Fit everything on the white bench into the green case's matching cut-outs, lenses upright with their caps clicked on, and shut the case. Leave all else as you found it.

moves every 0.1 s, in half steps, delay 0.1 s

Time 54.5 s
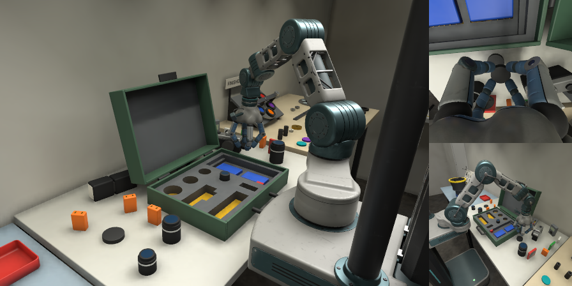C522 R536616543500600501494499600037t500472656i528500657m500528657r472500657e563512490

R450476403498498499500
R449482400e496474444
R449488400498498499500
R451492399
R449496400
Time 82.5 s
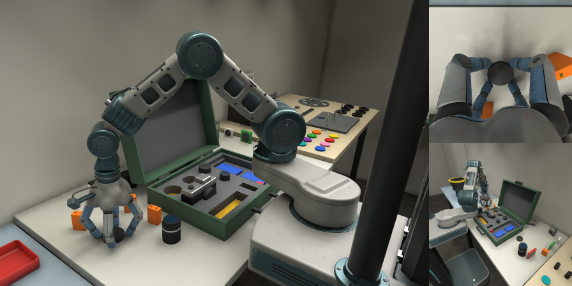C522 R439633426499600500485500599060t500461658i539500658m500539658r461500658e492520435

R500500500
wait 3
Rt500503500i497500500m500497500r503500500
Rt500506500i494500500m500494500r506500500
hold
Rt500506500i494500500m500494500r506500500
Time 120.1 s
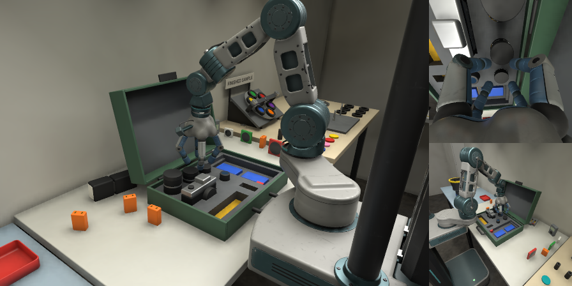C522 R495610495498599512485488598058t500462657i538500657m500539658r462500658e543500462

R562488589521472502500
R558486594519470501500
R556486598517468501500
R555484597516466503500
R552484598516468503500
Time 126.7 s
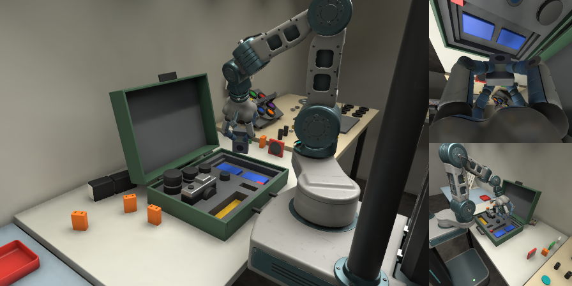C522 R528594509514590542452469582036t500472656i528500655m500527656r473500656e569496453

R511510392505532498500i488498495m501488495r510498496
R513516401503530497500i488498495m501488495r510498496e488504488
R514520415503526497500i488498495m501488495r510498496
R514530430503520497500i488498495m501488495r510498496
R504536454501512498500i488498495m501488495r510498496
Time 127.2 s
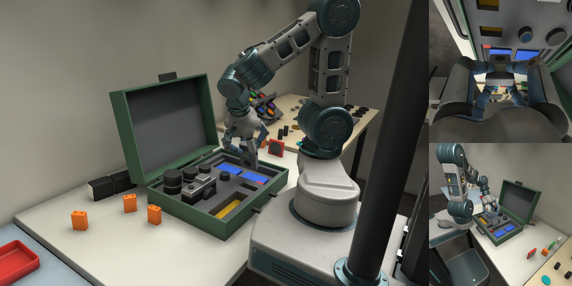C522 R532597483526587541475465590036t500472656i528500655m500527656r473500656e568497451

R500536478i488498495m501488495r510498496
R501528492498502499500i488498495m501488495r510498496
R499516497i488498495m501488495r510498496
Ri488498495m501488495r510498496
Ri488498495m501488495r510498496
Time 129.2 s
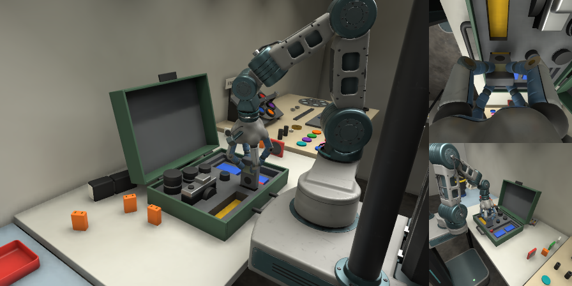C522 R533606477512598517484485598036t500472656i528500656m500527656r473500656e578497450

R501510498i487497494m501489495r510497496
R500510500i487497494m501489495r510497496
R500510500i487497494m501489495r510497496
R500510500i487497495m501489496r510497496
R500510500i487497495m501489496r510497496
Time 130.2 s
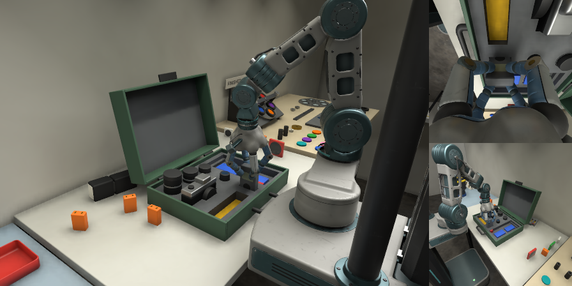C522 R533612477512598516484486598036t500472656i528500656m500527656r473500656e574498451

R500510500i487497494m502489495r510497496
R500510500i487497494m502489496r510497496
R500510500i487497494m502489496r510497496
Ri487497494m502489496r510497496
R500498500i487497495m502489496r510497496
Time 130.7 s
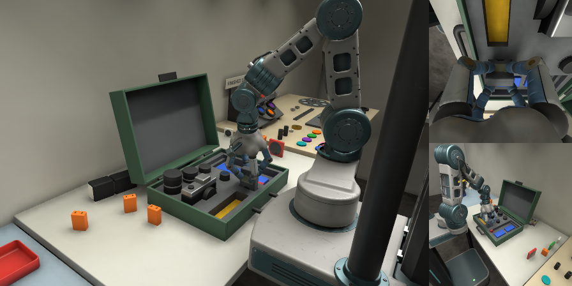C522 R533614477512598517484485598036t500472656i527500655m500527656r473500656e572498452

Ri487497495m502489496r510497496
R500500500i487497494m502489496r510497496
Ri487497494m502489496r510497496
Ri487497494m502489496r510497496
Ri487497494m502489496r510497496
Rt500506498i491498496m501492497r507498497
Rt500502499i497499499m500498499r502499499
R500498500t500499500i501500500m500501500r499500500
Rt500496500i503500500m500503500r497500500
R500494500t500494500i505500500m500506500r494500500
R500484500t500479501i521500501m500522501r479500501
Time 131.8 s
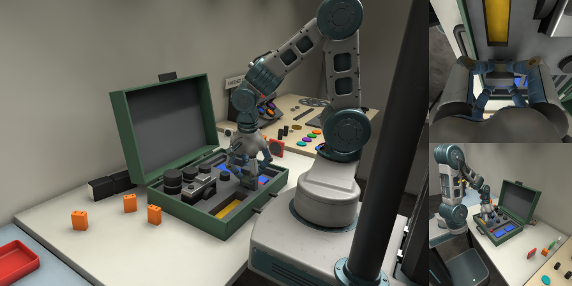C522 R533614477512598516484486598040t500470656i529500656m500529656r471500656e572498451

R500470500t500468501i534500501m500533501r467500501
R497454503t500463501i539500501m500539501r461500501
R491444511499500502500t500464500i540500500m500540500r460500500
R477442534497500507500t500477500i528500500r471500500
R466442555497500512500t500485500
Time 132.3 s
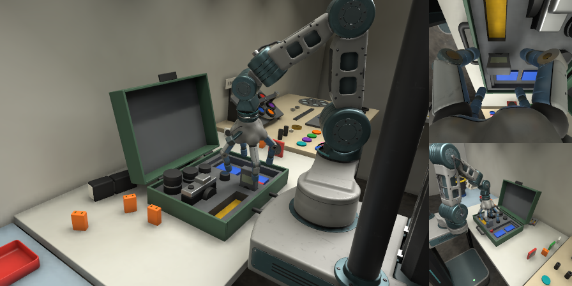C522 R532604478511598516484486598122t500428658i570500658m500570658r431500658e579497450

R461440566500500515500t500494500
R462434569504498517500m500503500
R467428568508498517500
R469428567508500517500
R470428566510500517500
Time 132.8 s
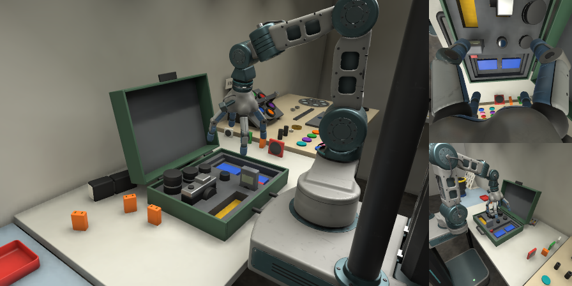C522 R521585497496598518485482597154t500413658i586500658m500587658r413500658e582496451

R470426566510500517500
R470424566510500517500
R468426565510500517500
R465430568510498517500
R464434570510498517500
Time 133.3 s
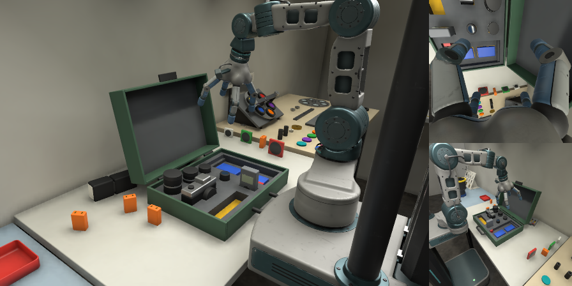C522 R513567513482595525488473596154t500413658i586500658m500587658r413500658e581496452

R459440572508500517500
R449450574508500517500
R438468574506498516500e461516551
R432488573505498515500
R428512567502498512500
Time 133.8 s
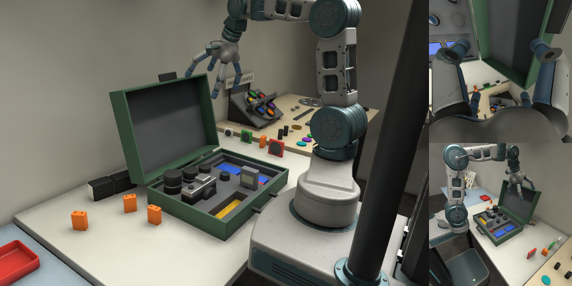C522 R500552532468590530491466593154t500413658i586500658m500587658r413500658e572499462

R423532559498498506500
R429546550489498495500
R443548541485500485500
R465542526484500480500
R481532509486500481500
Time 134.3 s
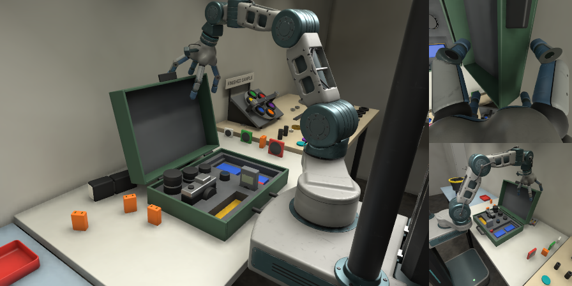C522 R483560547469592523490472596154t500413658i586500658m500587658r413500658e552508480

R495522502489500485500
R499514502492500488500
R499508502
hold
hold
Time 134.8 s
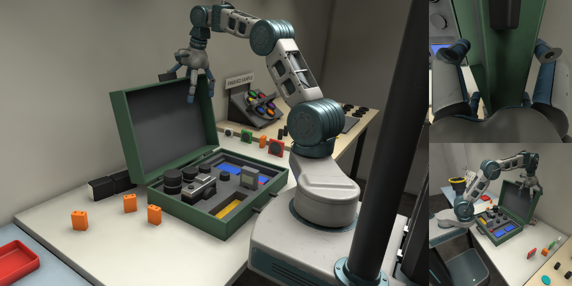C522 R481566549481597515487483598154t500413658i586500658m500587658r413500658e542513487

hold
hold
R501498498
R509492493
R520484484
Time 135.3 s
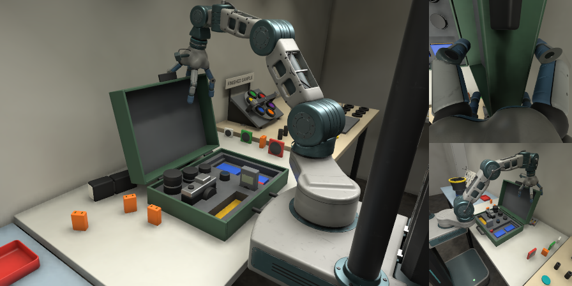C522 R481566548481597515487483598154t500413658i586500658m500587658r413500658e542513487

R535474474498500499500
R548468464
R563464455m500499500e561470463
R573466446e572468452
R579470442498500499500e575468447
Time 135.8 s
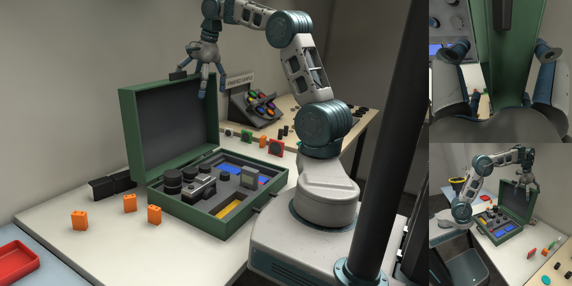C522 R492558540481597514487483598155t500413658i587500657m500587657r413500658e552507480

R580476440m500499500e574468444
R580484440e574472442
R580492438499500497500m500498500e573476440
R580498438497500497500
R580504440
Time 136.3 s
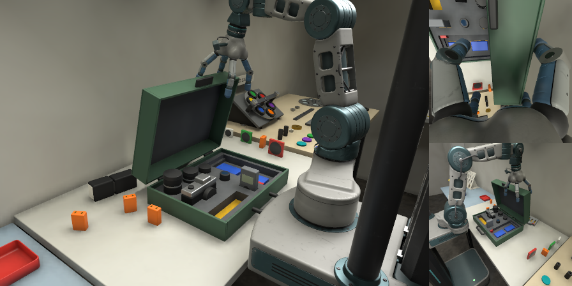C522 R514554524482597514487483598154t500413658i587500657m500587657r413500658e572499464

R573510446
R564514451i498500500m500499501
R550514463
R534510475496500498500
R501494498498500499500
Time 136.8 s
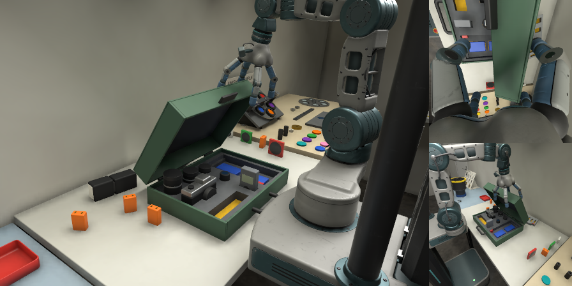C522 R531556511483598513487484598154t500413658i586500657m500586658r413500658e588496449

R469478522
R450468537500500500500i501500500m500501500
R445466542501500503500
R452470536503500503500
R462480529503500503500
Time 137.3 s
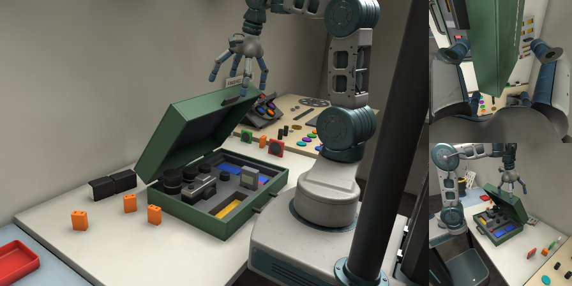C522 R522550518482597513487484598154t500413658i586500657m500587658r413500658e582497456

R475500518
R491516507
R509520493
R523522482
R535532474503500503500
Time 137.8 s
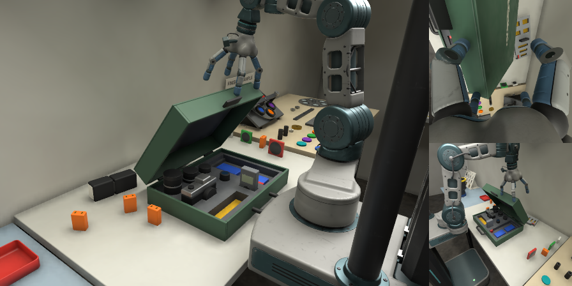C522 R520552519481597514487484598155t500413657i587500657m500587658r413500657e579497458

R547540466
R554552460505500504500
R554562460t500501500
R554566460502500505500r502500501
R550572463504500506500t500502501
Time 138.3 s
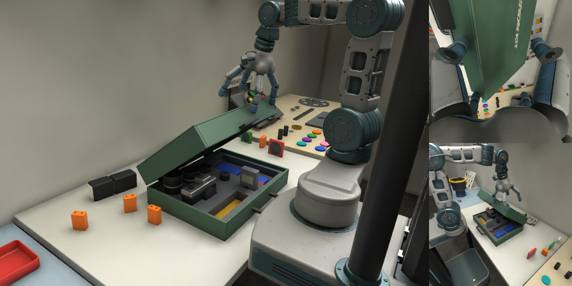C522 R534565509479597515487482597156t500412657i587500657m500587658r412500657e593496444

R545576465r503500501
R541578470503500503500t500503501
R535582474502500505500r504500501
R532584476504500506500t500504501
R526576480r505500501
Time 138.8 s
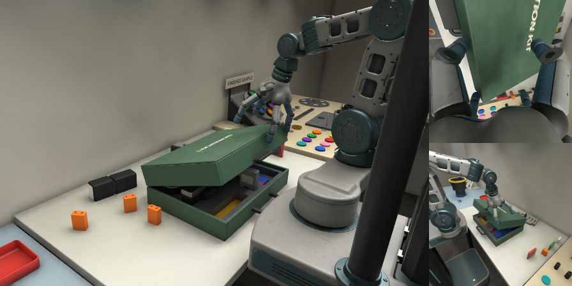C522 R545583501477596517488480597156t500412657i587500657m500587658r412500657e600497437

R517566485505500504500
R510554491t500504501
R507544494r505500502
R503534497t500504501
R500528500503500503500r506500502
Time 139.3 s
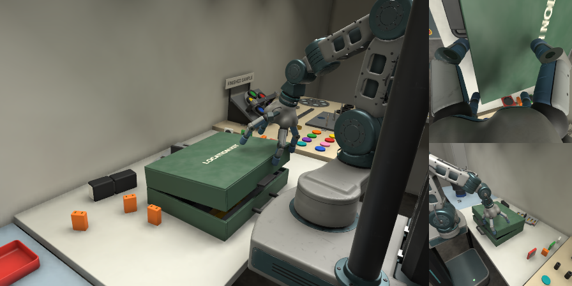C522 R550599497476595518488478597155t500413657i587500657m500587658r412500657e600496437

R499522502t500504502
R497516501e502502510
R497512503t500505502r507500502e502502510
R497510501e500502504
R494510504e498502504
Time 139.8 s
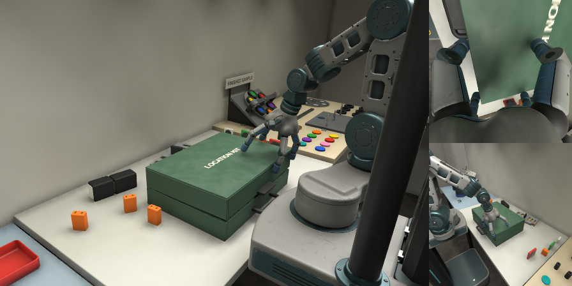C522 R551604497475595519488478597155t500413658i587500657m500587658r413500657e599497439

R497510503e499502502
R503502497e503500493
R510498491e510500481
R510498491t500503500
Rt500500499
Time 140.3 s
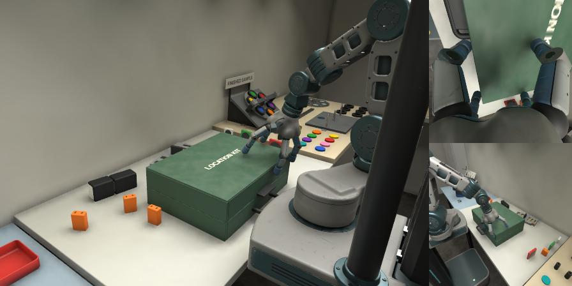C522 R552605495474595519488477597151t500417659i587500657m500587658r418500659e600497438

Rt500497499r497500499
Rt500496499r496500499
R501496498r495500499
R500482500
R499466502
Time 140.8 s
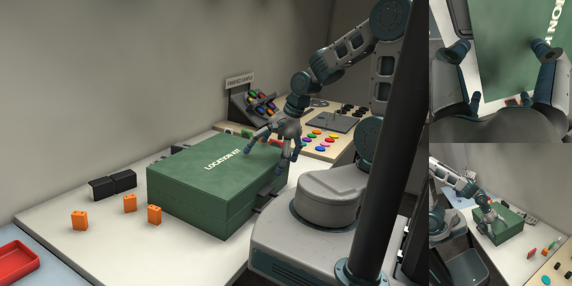C522 R552604495474595519488477597154t500414658i587500657m500587658r414500658e601497437

R502454501
R500454500
R500472500
hold
hold
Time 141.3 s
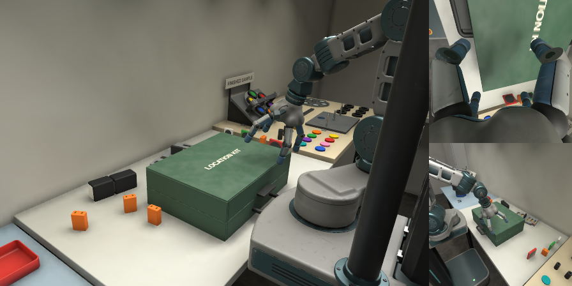C522 R553595495474595519488477597154t500414657i587500657m500587658r413500658e604496432

R498500499
R497496501t500506500i493500500m500495500r505500500
R491488505501496498500t500512500i487500500m500489500r511500500
R483480510502490496500t500512500m500489500
R468480519502482494500t500512500i488500500m500490500r510500500
R457484530504474491500t500512500i488500500m500490499r510500499
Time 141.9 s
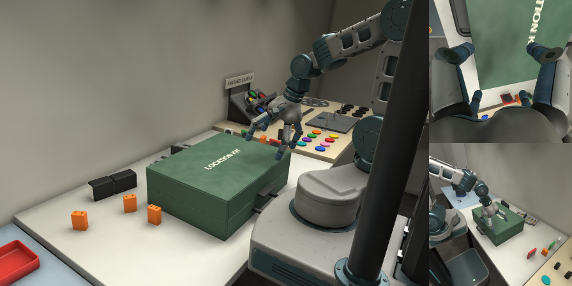C522 R551593496475595519484477596135t500424658i576500657m500578658r422500658e604496432

R448490535505470489500t500512500i488500500m500490499r510500499
R447492534505466489500t500512500i488500500m500489500r511500500
R448494530505466489500t500512500i488500500m500488500r512500500
R451496529505466489500t500512500i488500500m500487500r512500500
R453498530504466491500t500512500i488500500m500488500r512500500
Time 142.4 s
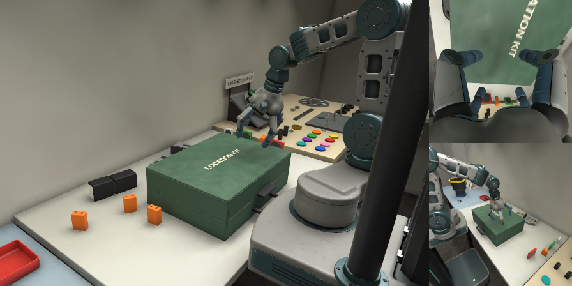C522 R538590504479596516456476587103t500442658i560500657m500564658r436500658e595497444

R453500528504464491500t500512500i488500500m500488500r512500500
R454500526504464491500t500512500i488500500m500488500r512500500
R457502525502466490500t500512500i488500500m500488500r512500500
R459502524502466490500t500512500i488500500m500488500r512500500
R459502524504466491500t500513500i488500500m500488500r512500500
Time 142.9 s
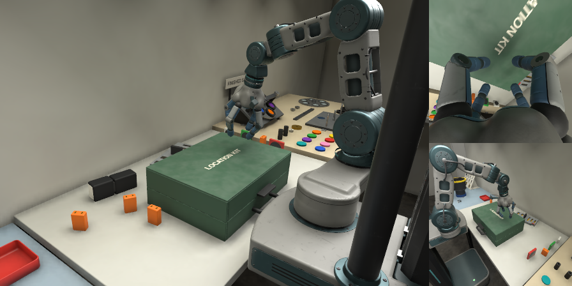C522 R525590512484598511426480564063t500462658i541500658m500544658r455500658e581500458

R458502523504464491500t500511500i488500500m500488500r512500500
R458504523501464492500t500506500i489500500m500488500r512500500e459520535
R459506526501466492500t500503500i495500500m500489500r511500500
R459508526501466492500i496500500m500495500r506500500
R452508527501464492500t500502499i498500499m500499499r502500499
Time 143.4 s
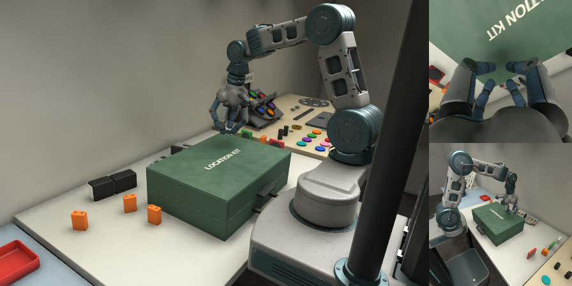C522 R514591519489599508408487536034t500474658i527500658m500528658r472500658e569504467

R451512529499464493500t500501500i498500500m500498500r502500500
R449514533500464494500
R446516536500464494500t500499500
R439522537499464493500
R433528541499466493500
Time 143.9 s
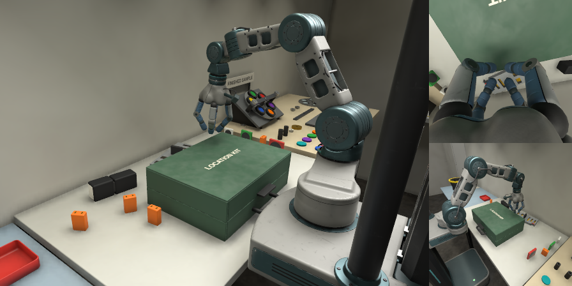C522 R501594526493600505400493506031t500475658i525500658m500525658r475500658e557510476

R428534548500466494500
R422540552500468496500e418564550
R419546553500470496500e414574548
R424550552499472497500
R430548547499476497500
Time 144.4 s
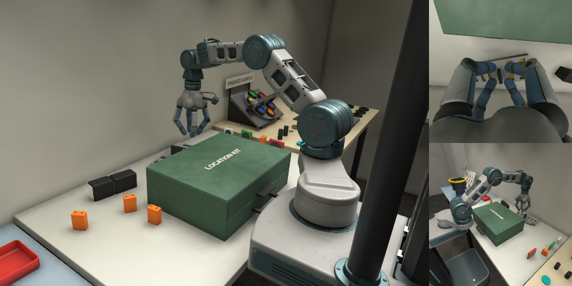C522 R482603539498600501403499475031t500475657i525500658m500525658r475500658e535525490

R442546539501480498500
R463542526503488499500
R484534513502494501500
R496518505
hold
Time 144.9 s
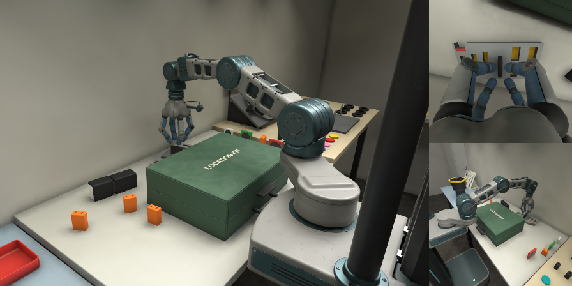C522 R469615547501600499408500460031t500475657i525500658m500525658r475500658e519540497

R498500499
hold
R500504500
R500520500
R500538500
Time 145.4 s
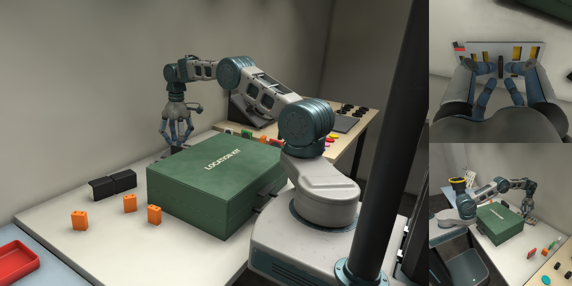C522 R469616547500600500408500460031t500475657i525500658m500525658r475500658e519540497

R500542500500502500500
R500534500
R500518500502500501500
hold
hold
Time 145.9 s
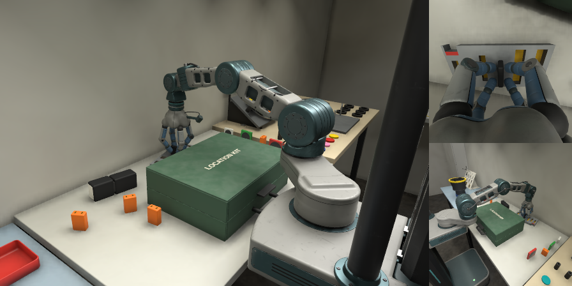C522 R469625547500600500408500460031t500475657i525500658m500525658r475500658e519543497

hold
Rt500505500i495500500m500495500r505500500
hold
Ri495500500m500495500r506500500
Rt500505500i494500500m500494500r506500500
Rt500505500i499500500m500499500r506500500
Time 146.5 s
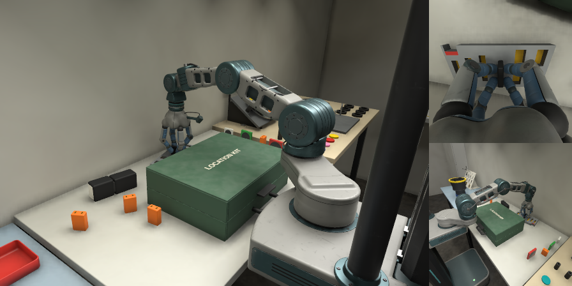C522 R469625547500600500408500460023t500479657i521500658m500521658r479500658e519543497

Rt500504499i493500497m500493497r507500497
Rt500511493i479500488m500479488r520500488
Rt500515491i473500484m500472484r526500484
R500498500m500474485r524500485
R500484500i476500486
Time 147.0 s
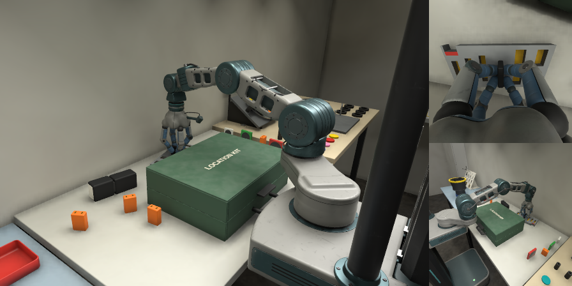C522 R469625547500600500408500460017t500482656i518500657m500519657r483500657e519543497

R499472502500502500500m500476486
R501466509500510500500
R500466522500518500500t500514492i475500485m500474485r525500485
R499476532500526500500t500516491i471500482m500471482r528500482
R500488537500532500500t500518489i468500479m500468479r531500479
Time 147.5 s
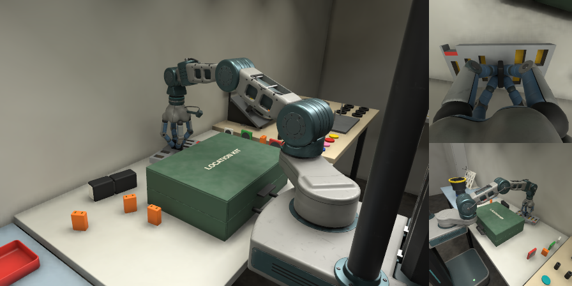C522 R469618550500600500405500469016t500483656i518500657m500518657r483500657e518543498

R506494537500536500500t500519489i467500478m500467478r532500478
R513498536500538500500
R522498531500538500500m500467477e502524516
R527498524501538498500
R535498521501538498500
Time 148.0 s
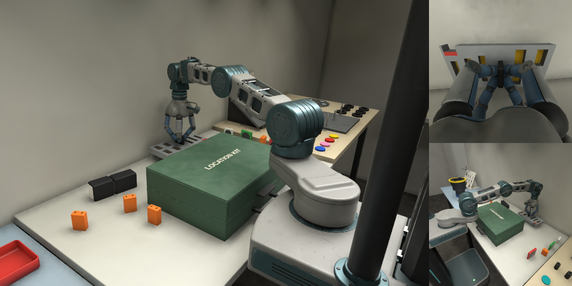C522 R473617560500600500400500503016t500483656i518500657m500518657r483500657e517549502

R536496517500538500500
R541496517502538501500
R543496516502538501500
R543496512500538500500
R545498512500538500500
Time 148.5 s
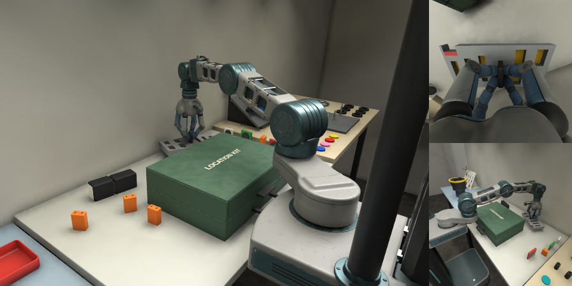C522 R482617564500600501406500535016t500483656i518500657m500518657r483500657e522545504

R547498511500538500500
R548496509500538500500
R549496508500538500500
R552498507500538500500
R555498504498538499500e538482503
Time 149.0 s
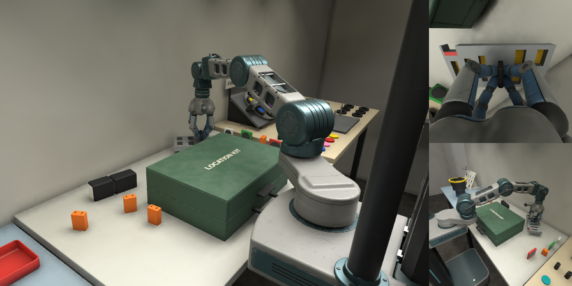C522 R494616567500600501425500566016t500483656i518500657m500518657r483500657e531539505

R558496503498538499500e540482502
R563496500500540500500e543476501
R566496498500540500500
R574496490500538500500
R580498486500536500500
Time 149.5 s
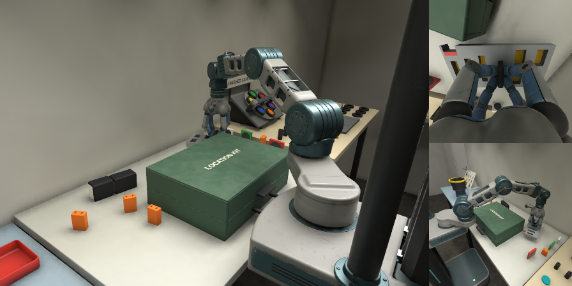C522 R510616568500600500454500589016t500483656i518500657m500518657r483500657e542533505

R581500482500534500500
R575504482500532500500
R556514485498524499500
R540524489498516499500i468501478m501468478r532501477
R519530495500508500500
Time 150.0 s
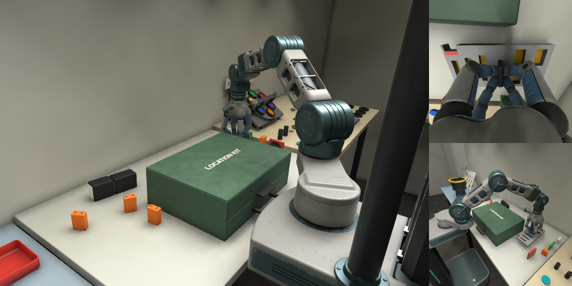C522 R530618563500600500482500598015t500483656i517500657m500517656r483500657e555524502

R508526497
R501514498
R500504500
hold
hold
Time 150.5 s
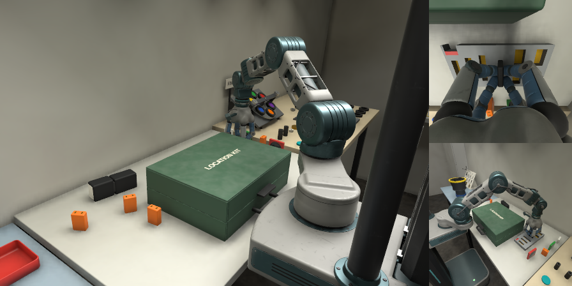C522 R533623563500600500485500599015t500483656i517500657m500517656r483500657e556525503

R500500500
R500502500502502501500
R500504500
R500504500502500501500
R500506500
R500506500
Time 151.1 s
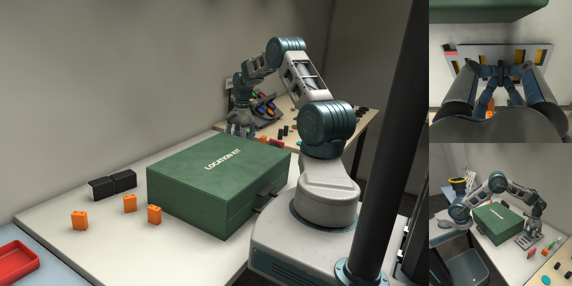C522 R533624563500600501486499599015t500483656i517500657m500517656r483500657e556525503

R500498500
hold
hold
hold
hold
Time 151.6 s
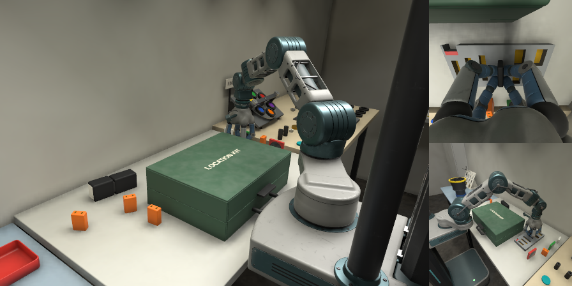C522 R533624563500600501486499599015t500483656i517500657m500517656r483500657e556525503

hold
Rt500514492i474501484m501474484r527501483
Rt500506498i489500495m500489495r511500495
R501496498t500499500i501500500m500501500r499500500
R501494498t500497500i503500500m500503500r497500500
R498484499t500495500i505500500m500505500r495500500
R495472502t500483500i517500499m500516499r483500499
R478466510t500474500i530500499m500530499r469500498
R457472521t500477501i524500500m500524500r475500500
